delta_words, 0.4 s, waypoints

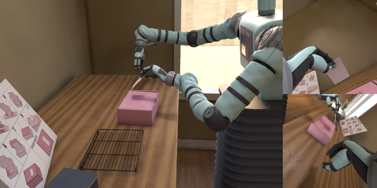R -23 440 1500, 0 100 0, -36 0 -93, 25, tips 12 21 104, 18 58 105, 3 58 105. L -2 394 1228, -79 43 43, 49 87 2, 0, tips 13 -37 103, 18 -43 105, 3 -43 104. Base. Camera 1378, -1 37 93, 100 3 0

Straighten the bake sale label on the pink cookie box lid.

R left 3 near 66 tipaway 0 open 1t501500500i500500500m500500500 L down 44 near 1 tipnear 1 cw 4 tipleft 4t504487495i498515493m501507496 B500500500
